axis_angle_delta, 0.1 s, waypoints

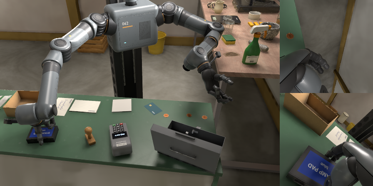R 486 -589 21, 3 -5 -100, -92 39 -5, 92, tips 17 -8 124, 29 101 125, 6 101 125, -13 40 67. L 734 163 185, 99 7 14, -14 -1 99, 63, tips 17 -7 124, 27 -86 125, 6 -86 125, -13 -40 67. Camera 1315 -459 766, -75 29 -60, 38 92 -3

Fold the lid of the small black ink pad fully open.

right position: -0.1 -0.1 0.3; rotation: 0.35 -0.57 -0.74 0.6; gripper: 8.9; thumb: 0.0 0.3 0.0; index: 0.0 -0.2 0.0; middle: 0.0 -0.3 0.0; ring: 0.0 0.0 -0.2
left position: 0.0 0.0 0.0; rotation: 0.00 -0.03 -1.00 0.7; gripper: 6.3; thumb: 0.0 0.0 0.0; index: 0.0 0.0 0.0; middle: 0.0 0.0 0.0; ring: 0.0 0.0 -0.1
